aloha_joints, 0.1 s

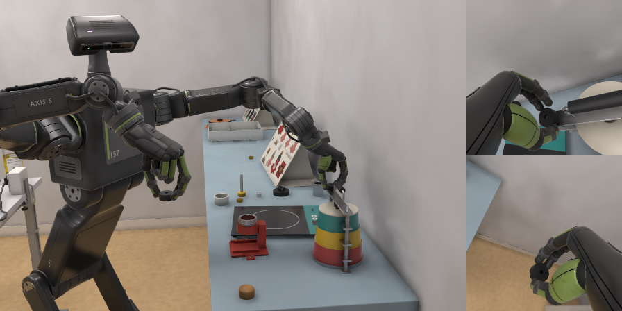R joints 136 67 -120 105 99 -62 17, 489 -301 350, 1 -1 -100, 94 35 1, 21, tips 16 27 124, 25 63 126, 6 64 126, -11 43 56, -22 42 51. L joints 100 42 -107 84 -118 86 -80, 595 323 196, 0 1 -100, -57 -82 0, 29, tips 16 -25 124, 24 -68 125, 5 -70 126, -10 -40 64, -22 -39 58. Torso joints 461. Base. Camera 1086 -1016 664, -51 82 -26, 85 52 -3
[1.746, 0.728, -1.869, 1.459, -2.068, 1.498, -1.401, 0.30, 0.016, -0.025, 0.124, 0.024, -0.068, 0.125, 0.005, -0.070, 0.126, -0.010, -0.040, 0.064, -0.022, -0.039, 0.058, 2.379, 1.161, -2.091, 1.841, 1.730, -1.088, 0.296, 0.22, 0.016, 0.027, 0.124, 0.025, 0.063, 0.126, 0.006, 0.064, 0.126, -0.011, 0.043, 0.056, -0.022, 0.042, 0.051, 0.461, 0.000, 0.000, 0.000]

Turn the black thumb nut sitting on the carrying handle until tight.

[1.719, 0.620, -1.853, 1.313, -2.006, 1.669, -1.185, 0.24, 0.015, -0.025, 0.124, 0.024, -0.063, 0.125, 0.006, -0.064, 0.126, -0.010, -0.040, 0.066, -0.022, -0.039, 0.060, 2.381, 1.162, -2.090, 1.844, 1.730, -1.089, 0.297, 0.07, 0.017, 0.046, 0.119, 0.023, 0.053, 0.123, 0.006, 0.056, 0.123, -0.010, 0.042, 0.056, -0.022, 0.041, 0.051, 0.461, 0.000, 0.000, 0.000]
